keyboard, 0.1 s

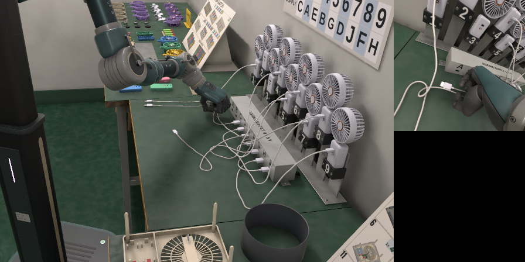R 96 658 1253, 9 99 12, 98 -7 -17, 6, tips 17 32 107, 18 62 108, 6 43 74, -10 40 66, -21 39 60. Base. Camera 1470, 2 51 86, 100 -4 0

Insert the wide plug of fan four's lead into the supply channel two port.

> d2 f1 s2
